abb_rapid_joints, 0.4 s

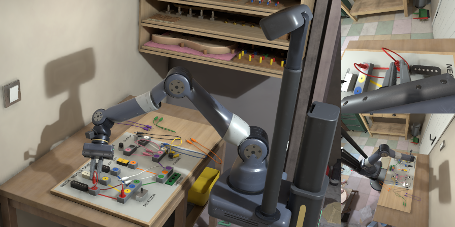R joints -17 58 60 47 73 -113, 557 313 86, -25 65 -72, 94 35 0, 11. Torso joints 508. Base. Camera -272 1505 1035, 37 -82 -43, -90 -43 5
MoveAbsJ [-16.8,58.1,60.0,46.9,72.8,-113.0], vmax, fine, tool0;
g_MoveTo 10.7;
Set_torso [508.1];
Set_base [0.0,0.0,0.0];

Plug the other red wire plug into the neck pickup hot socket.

MoveAbsJ [-16.7,58.5,60.8,47.3,71.8,-113.6], vmax, fine, tool0;
g_MoveTo 0.5;
